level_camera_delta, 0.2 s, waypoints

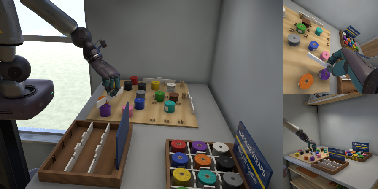R -115 352 799, 0 100 0, 90 0 -44, 2, tips 15 38 124, 23 55 126, 7 55 125, -10 41 61, -21 40 55. Base. Camera 455, 1 41 91, 100 -2 0

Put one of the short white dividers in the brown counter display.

R489492469499526500498t500504499i500499499m500498500r500500500l500500500
